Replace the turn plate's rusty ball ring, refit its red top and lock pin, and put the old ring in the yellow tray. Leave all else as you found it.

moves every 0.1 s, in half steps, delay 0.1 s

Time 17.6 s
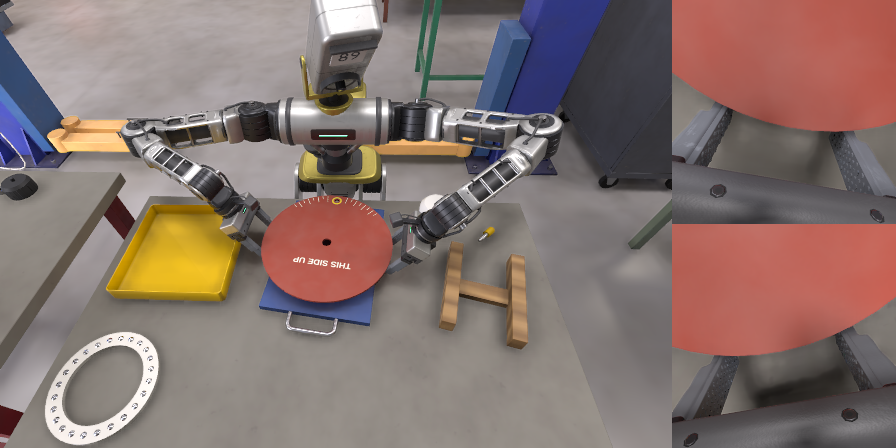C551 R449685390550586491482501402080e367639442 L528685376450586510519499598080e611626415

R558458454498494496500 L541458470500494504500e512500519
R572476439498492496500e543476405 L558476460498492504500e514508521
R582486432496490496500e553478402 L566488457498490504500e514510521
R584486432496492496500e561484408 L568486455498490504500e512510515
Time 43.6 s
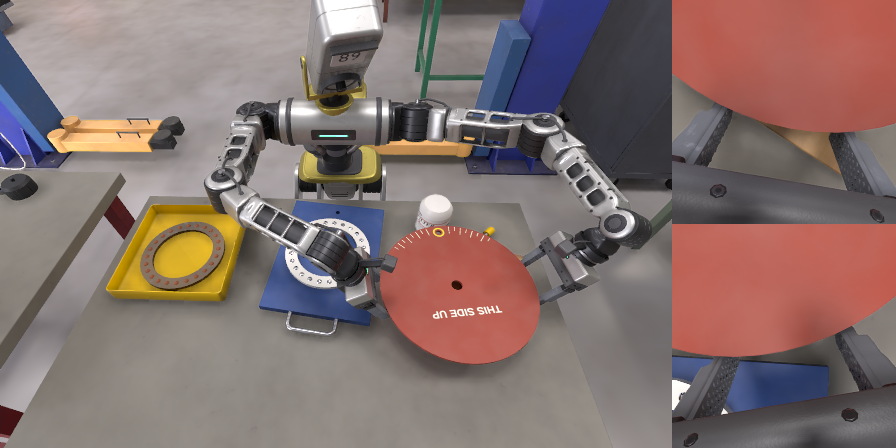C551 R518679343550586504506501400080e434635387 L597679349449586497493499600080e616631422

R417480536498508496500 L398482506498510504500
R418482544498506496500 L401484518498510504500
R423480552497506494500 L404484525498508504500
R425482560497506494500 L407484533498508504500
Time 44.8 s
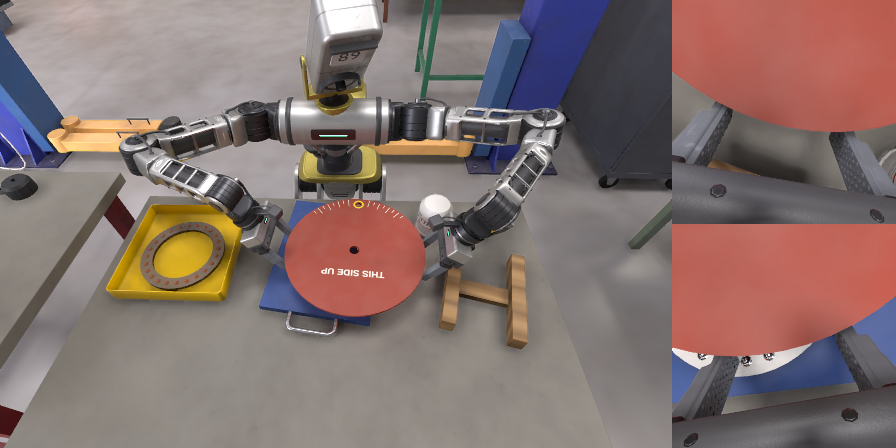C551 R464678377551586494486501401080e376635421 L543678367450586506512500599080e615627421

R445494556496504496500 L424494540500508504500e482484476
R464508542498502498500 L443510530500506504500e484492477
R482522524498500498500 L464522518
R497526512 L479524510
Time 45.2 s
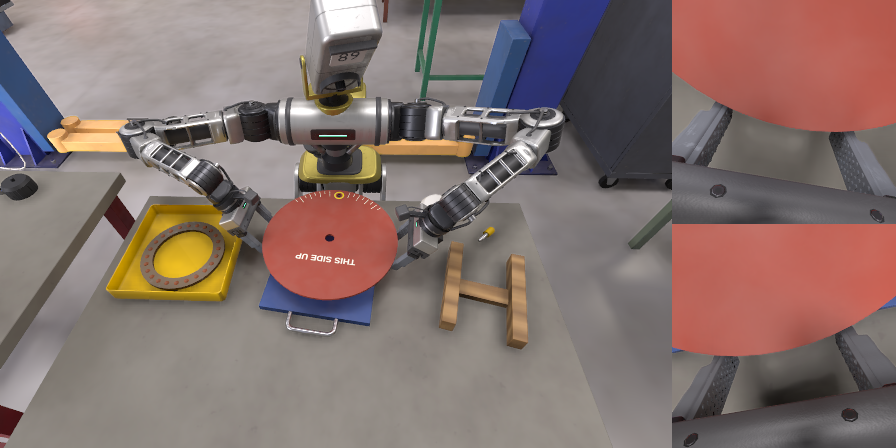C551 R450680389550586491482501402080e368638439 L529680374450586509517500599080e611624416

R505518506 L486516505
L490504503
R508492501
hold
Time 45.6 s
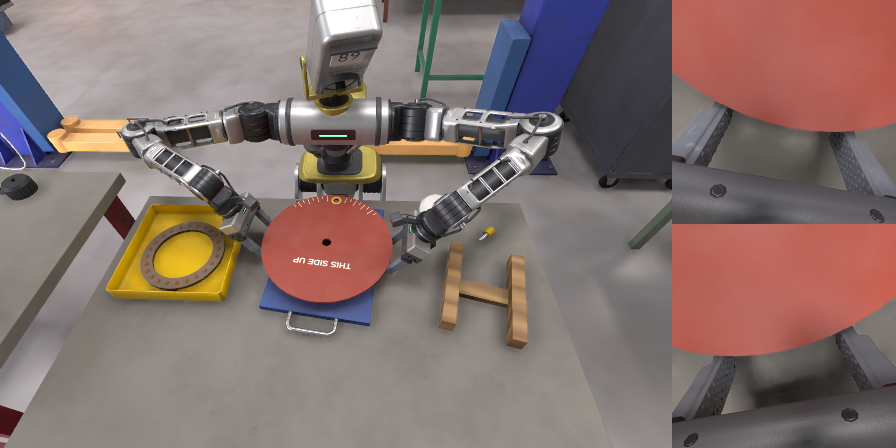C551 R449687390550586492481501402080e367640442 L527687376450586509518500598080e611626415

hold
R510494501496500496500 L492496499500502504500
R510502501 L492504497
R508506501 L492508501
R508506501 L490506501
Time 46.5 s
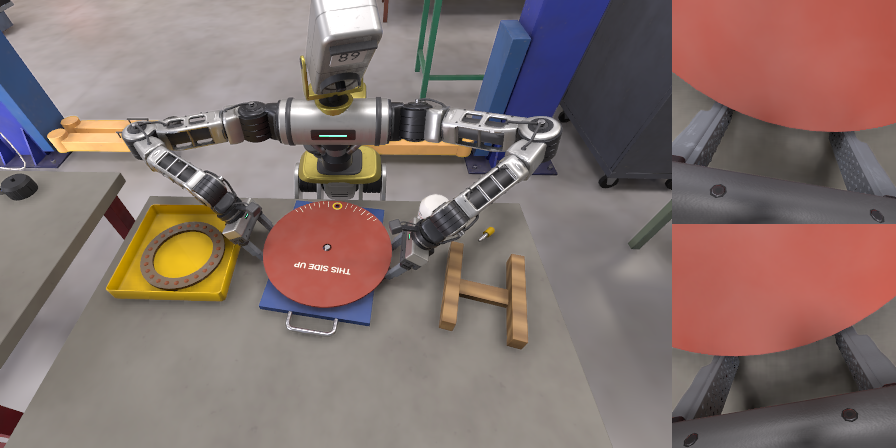C551 R449692390550586491480501402080e367641442 L527692375450586510519500598080e610628413

R508500501 L490500501500500502500
hold
hold
R490496505 L508496497
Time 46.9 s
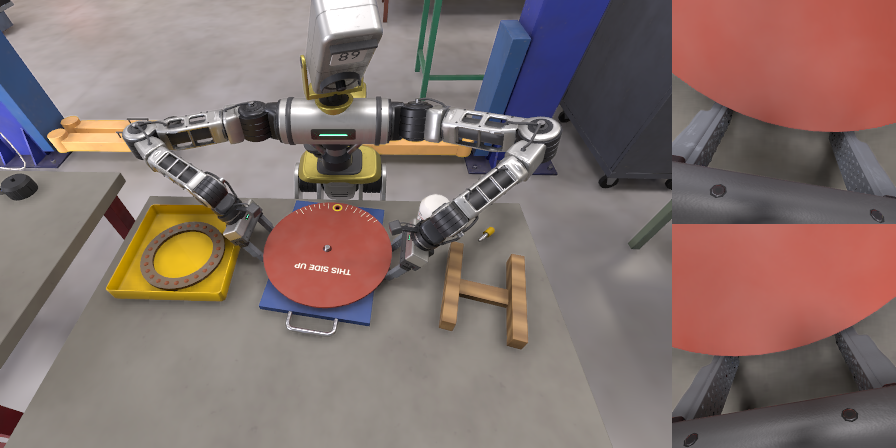C551 R449693390550586490480500402080e367641443 L527693375449586509519501598080e610629413

R475488507 L522490496
R465468507 L528470495e512492521
R462448506 L522450496500498502500e510486521
R462432506 L518436496500488504500e515492529
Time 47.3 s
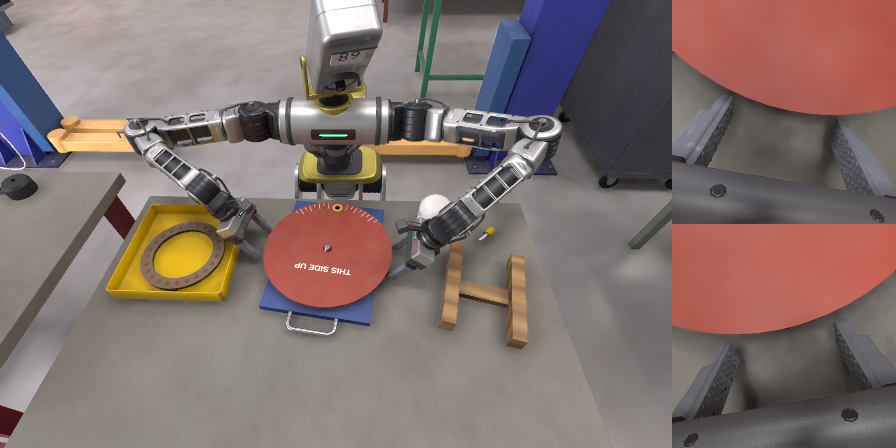C551 R444690391551585490481499402079e365641448 L531690374449585509519501598080e612628416

R468424505 L526430495499478506500e522496544
R476438504500498500500 L552442495499472506500
R484460502 L580460492499470508500
R494482499 L592470493499470508500
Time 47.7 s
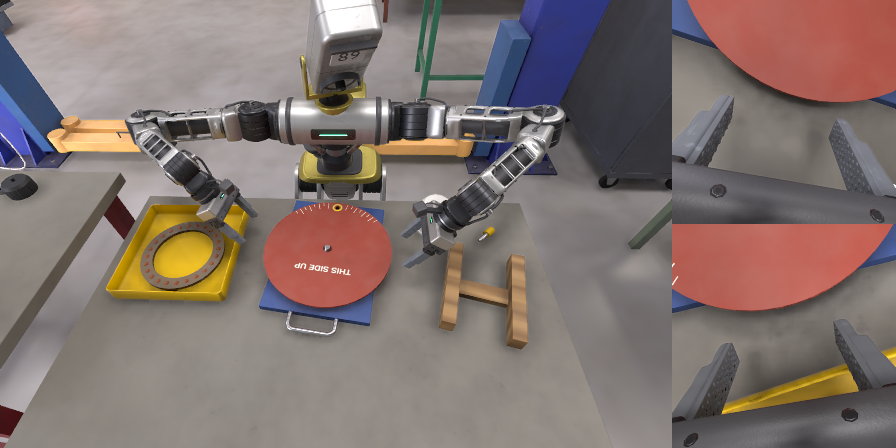C551 R437675392551585490482499402079e365639454 L538676373445583501504502600080e617628426

R498496500 L594472495499470508500
R500500500 L592476499499468508500
L593480505499468508500
L590486515497470508500
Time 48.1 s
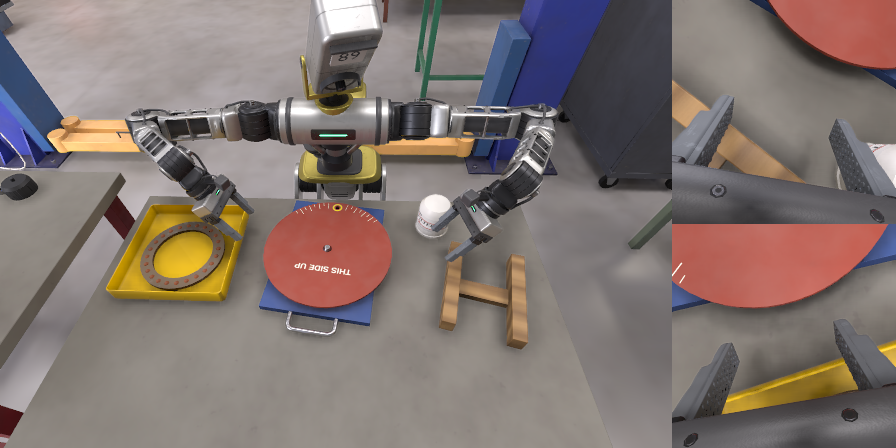C551 R436673392551585490482499402079e365639454 L559670372441579486480503598080e624639444

L587494528499472506500e499564574
L581504544499476506500e491566577
L574512555499480506500e484564578
L569520564500482504500e476562579
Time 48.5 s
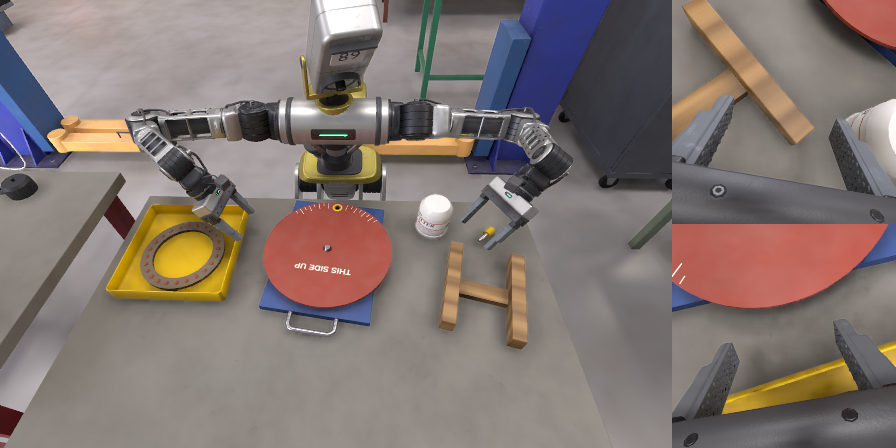C551 R437673392551585490482500402079e365639454 L578668379440575472460503591080e624652461

L561524568500484502500
L557526573500484502500
L553528571498484504500
L544536556498484504500e458542560
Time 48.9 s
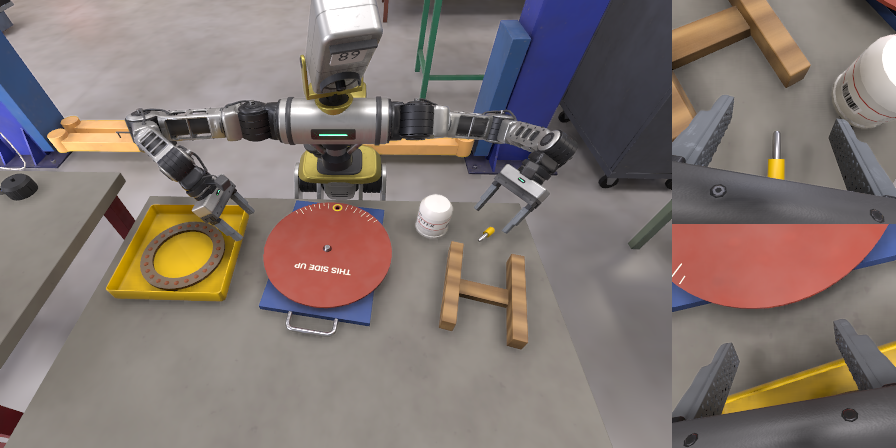C551 R437673392551585490482500402079e365639454 L592673394443573463447502585080e617665479

L532542539500484504500e462534546
L516538519500488504500e473522531
L507530505500490502500e482514518
L502518500
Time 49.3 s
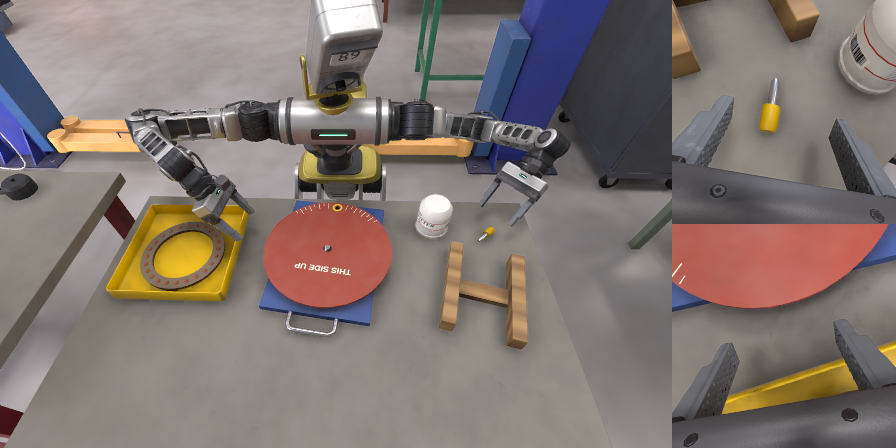C551 R437673392551585490482500402079e365639454 L600682403445571456438500578080e608672489

L500506500
hold
hold
L497512494500500500465
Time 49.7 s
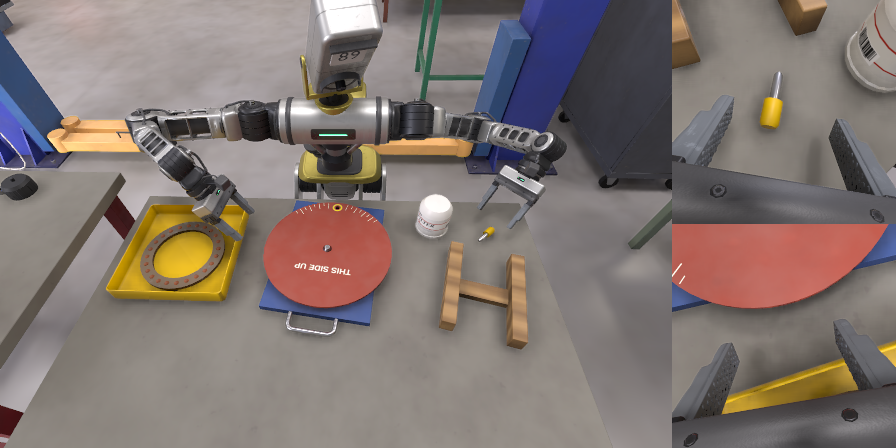C551 R437673392551585490482499402079e365639454 L600684403446571455436500577080e607673491

L495524486
L492532485500498500500
L492532485
L495530486500498500500
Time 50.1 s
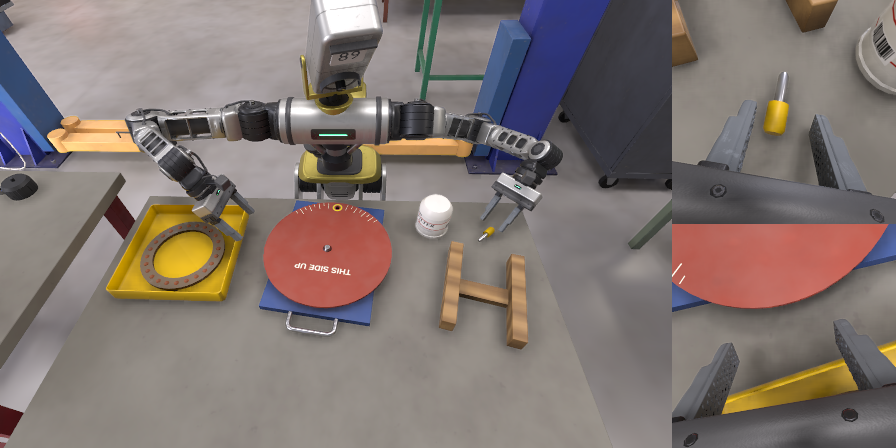C551 R437673392551585490482500402079e365639454 L598689401446571454435500576045e607674490

L497524486
L497514492
hold
hold
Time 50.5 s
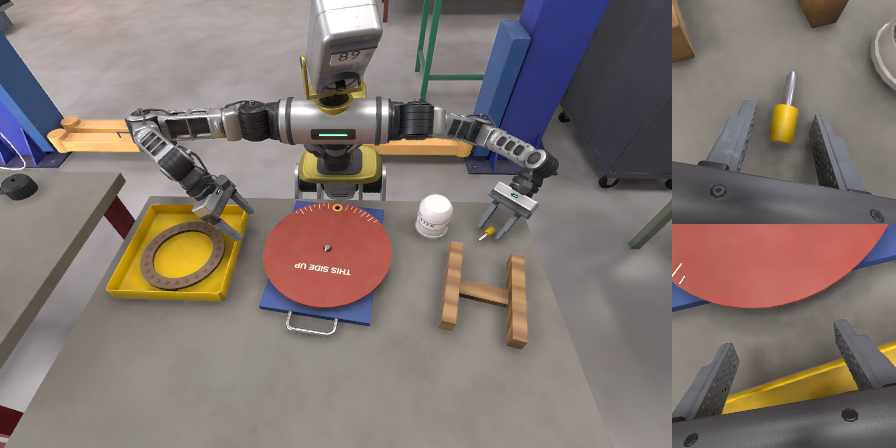C551 R437673392551585490482500402079e365639454 L598694398446571454435500576045e607674490

hold
L500500500500500500460
L500500500500500500460
L500500500500500500460
L500500500500500500481
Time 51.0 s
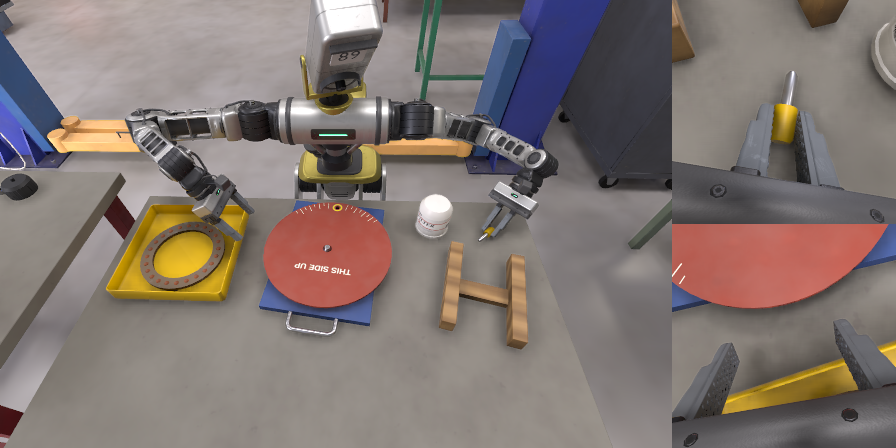C551 R437673392551585490482499402079e365639454 L598694398446571454435500576018e607674490

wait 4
L500478500e504502496
L500456500e509496491
L500434500e517486484
L498418500502500498500e524476480
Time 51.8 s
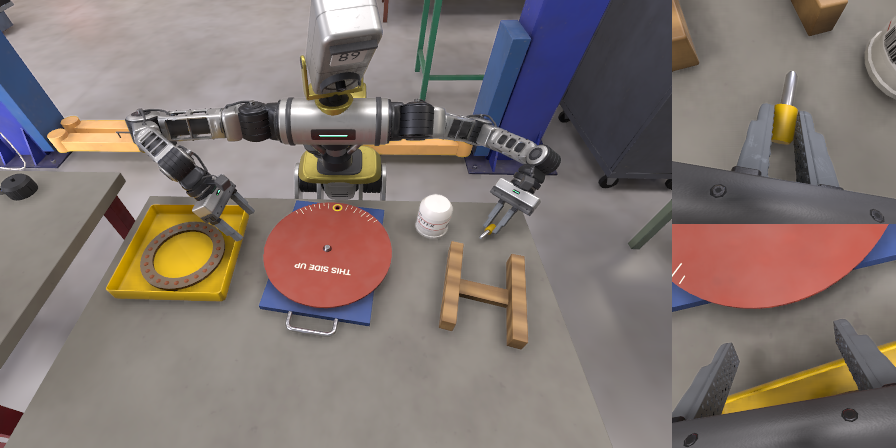C551 R437673392551585490482500402079e365639454 L598689398447571454435500576018e608674489

L498406502509500489500e537460466
L496404504518500480500e545442451
L487410507524500474500
L475420509523500472500e541424444
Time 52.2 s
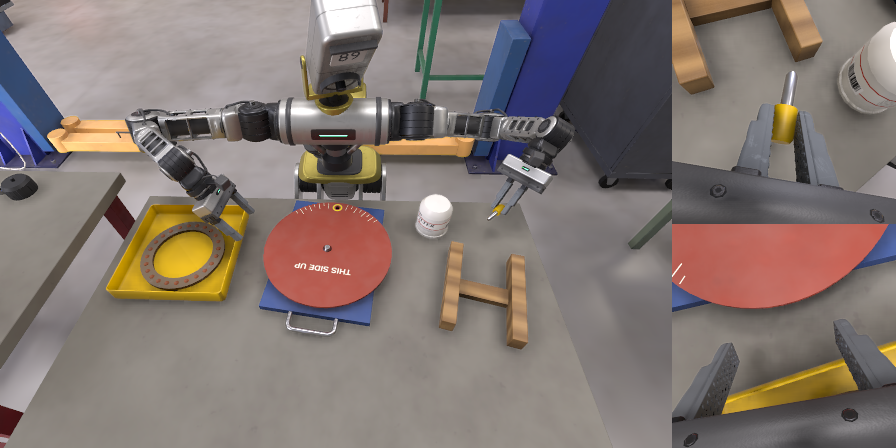C551 R437673392551585490482499402079e365639454 L598669399453578459434500576018e615665482

L451442511524502474500
L429466515524502474500
L413486517524500474500
L403496518524500474500
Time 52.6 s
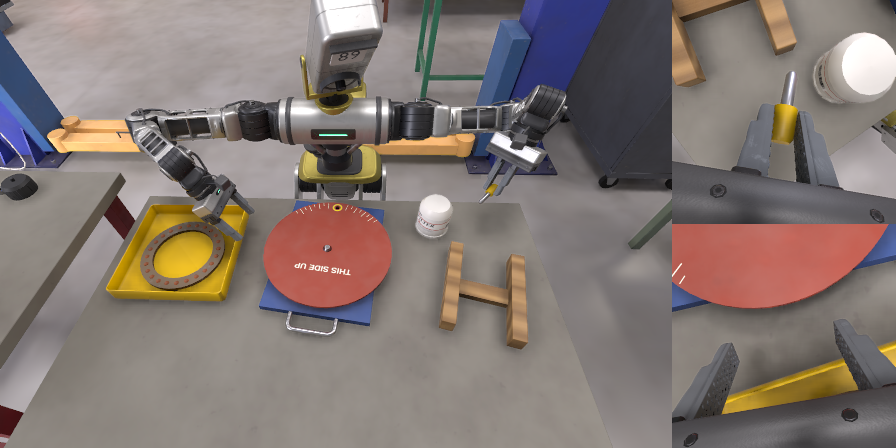C551 R437673392551585490482500402079e365639454 L587656402472593475435501576018e623650468

L399500518524500474500
L399500518524500476500
L399500520524500476500e468420360
L399498520524500476500e444412359
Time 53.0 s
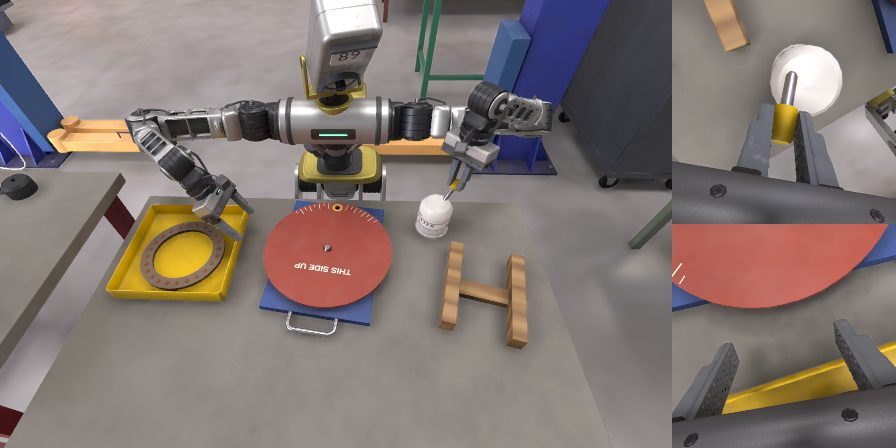C551 R437673392551585490482499402079e365639454 L566655405492599492435501576018e623636444

L399498520524500474500e420410363
L397502520524500474500
L399506518524498476500
L399512518524498476500
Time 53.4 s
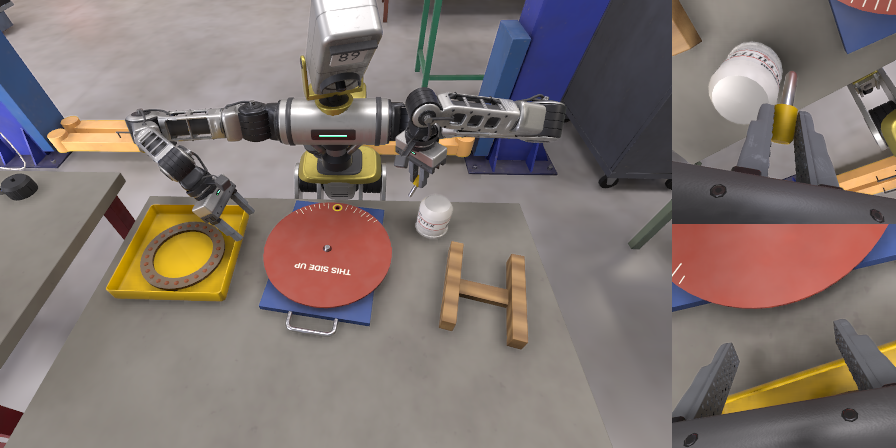C551 R437673392551585490482499402079e365639454 L544655410514599509436502577018e606617413

L399518518524500474500
L399522518524500474500
L401526518524498476500e356492446
L403532518524498476500e357506460
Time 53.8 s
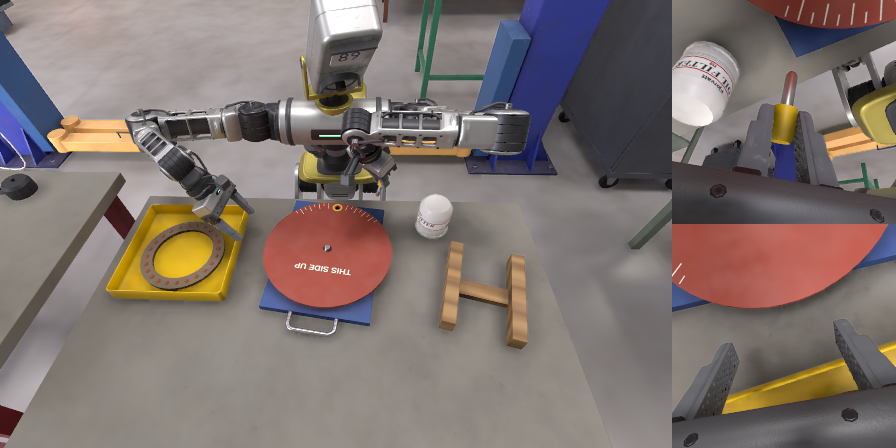C551 R436673392551585490482499402079e365639454 L522659414534590526436501577018e575609393

L403534516524498476500
L409534513522498476500
L431534511516498482500
L454536506511498489500
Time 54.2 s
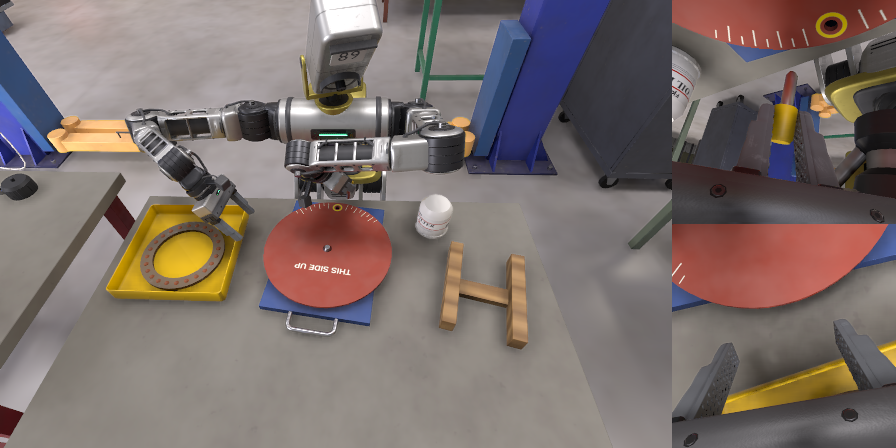C551 R436673392551585490482500402079e365639454 L502666418550576541436501577018e545613386

L476536500506498495500
L490532497
L496520498
L498506498500500500500
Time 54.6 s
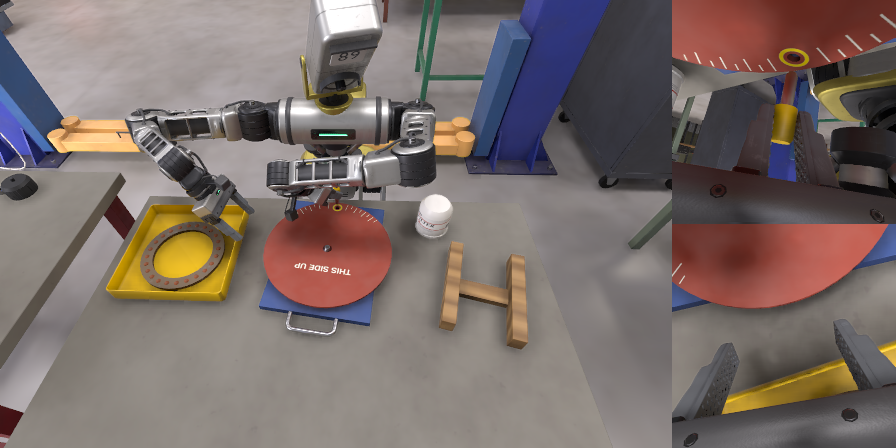C551 R437673392551585490482499402079e365639454 L495673419554571545436500577018e535619385

L500500500
hold
hold
L500504498
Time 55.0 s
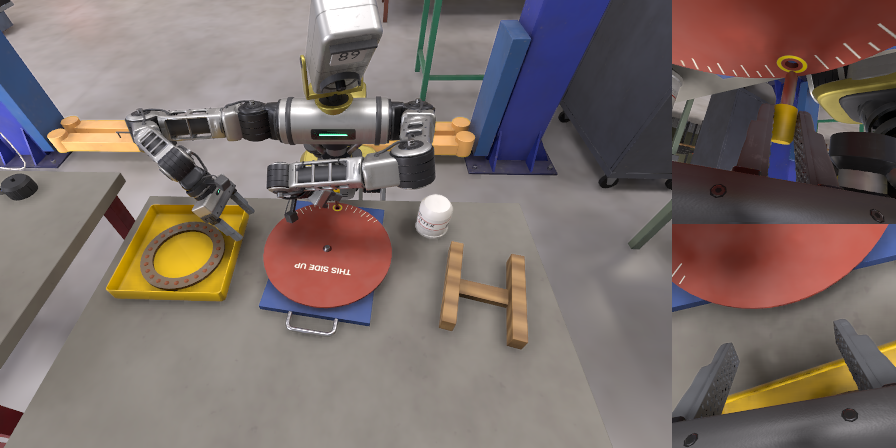C551 R437673392551585490482499402079e365639454 L495674419554571545436500577018e535620385

L500510498
L500512500
L500512502
L500512500
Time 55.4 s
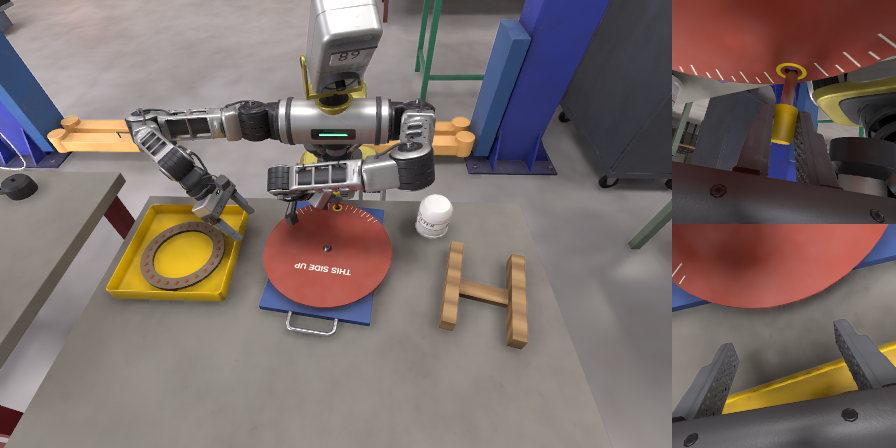C551 R437673392551585490482500402079e365639454 L495676419554571545436500577018e535621385

L500510500
L498510500
L498512500e498496502
L498512500e498502500
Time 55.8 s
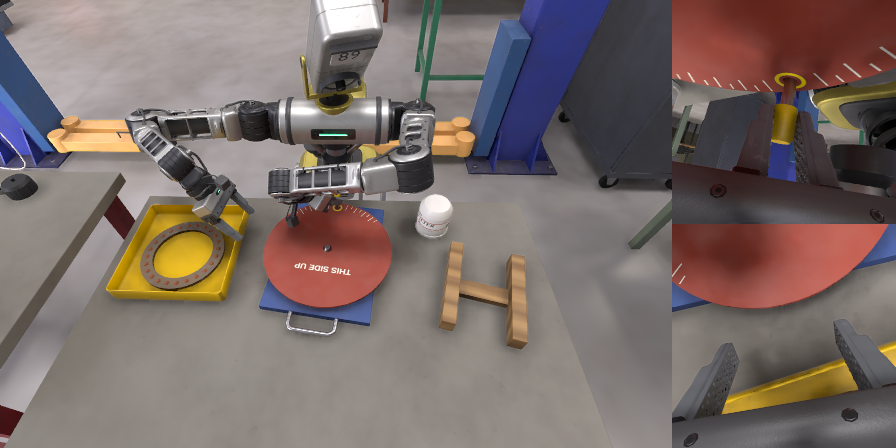C551 R437673392551585490482500402079e365639454 L495678419555570545436500577018e534622384

L498510500e502506498
L498510500e502506498
L498512500e498502500
L498512500e498502500
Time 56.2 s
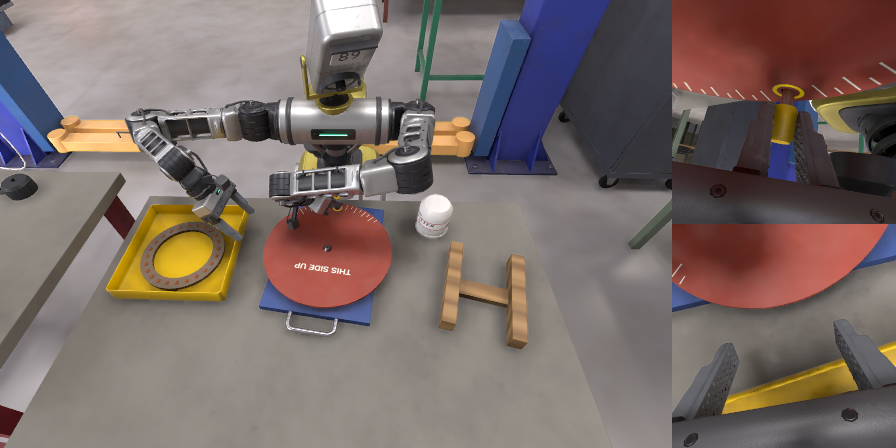C551 R437673392551585490482499402079e365639454 L495681419555570545436500577018e534623384

L498510500e500508498
L500512500e502508498
L500512500
hold
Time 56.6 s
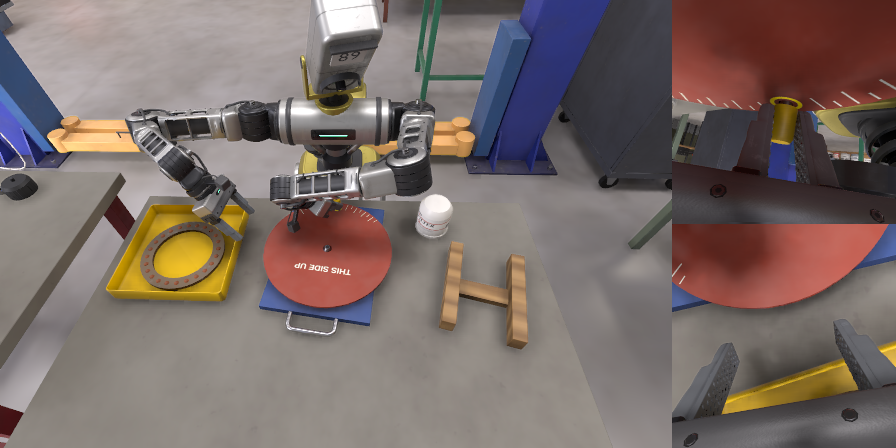C551 R437673392551585490482500402079e365639454 L495684419554571545436500577018e534624384

hold
hold
L498500500500500500537
hold
hold
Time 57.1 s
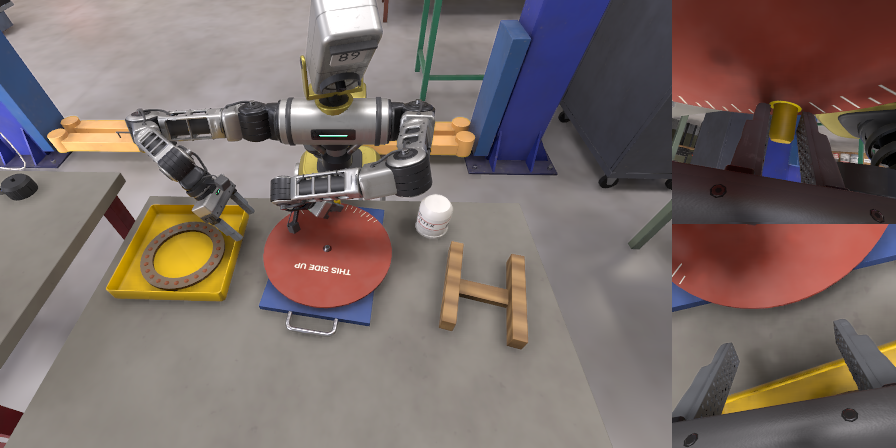C551 R437673392551585490482499402079e365639454 L495684419554571545436500577039e533625384

hold
L502494496
L501482492
L498464484
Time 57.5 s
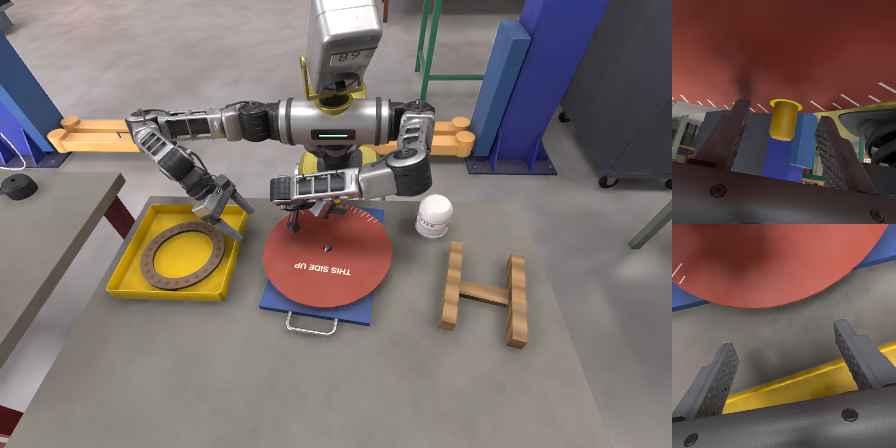C551 R437673392551585490482499402079e365639454 L495683418554571545436500577055e534624384

L497446472
L498438464
L498440460
L498448462
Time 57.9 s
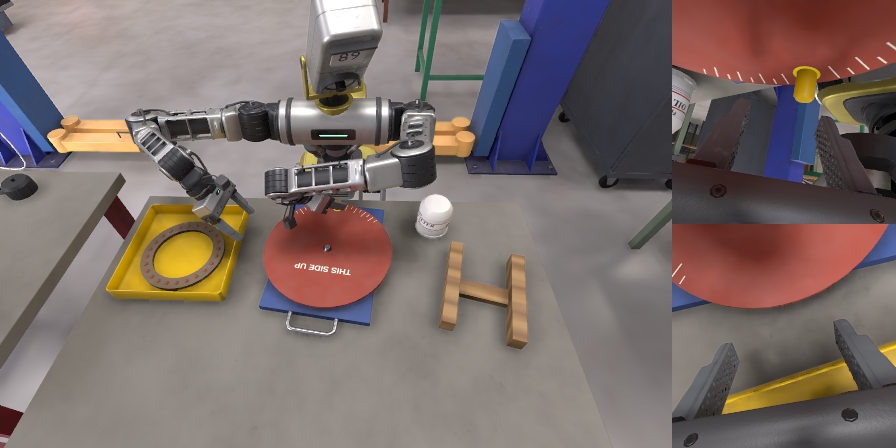C551 R437673392551585490482499402079e365639454 L495671412554571545436500577055e536620385

L499462472e501480506
L500478482e499482506
hold
hold
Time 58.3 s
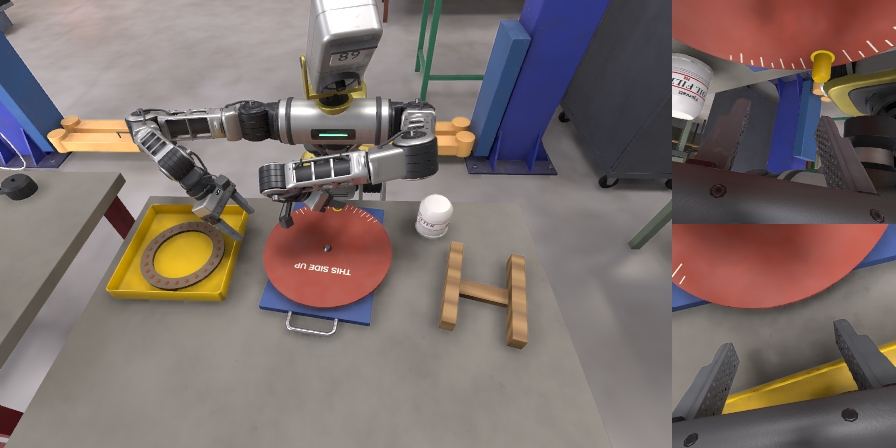C551 R437673392551585490482499402079e365639454 L494664406554571545436500577055e536616386

L500500500
hold
hold
hold
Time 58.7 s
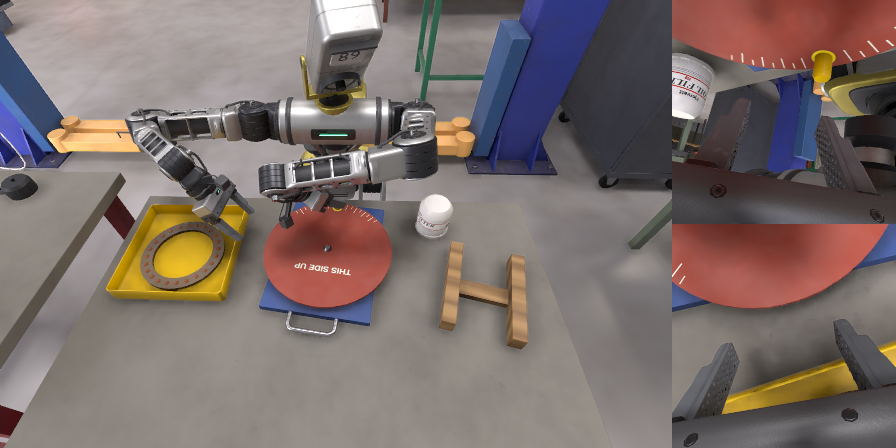C551 R437673392551585490482500402079e365639454 L494664406554571545436500577055e536615386

hold
hold
hold
hold
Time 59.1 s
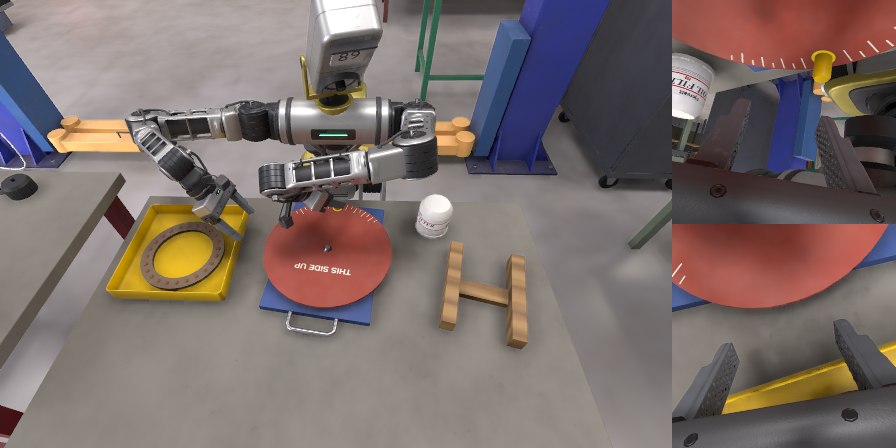C551 R437673392551585490482499402079e365639454 L494664406554571545436500577055e536615386

done
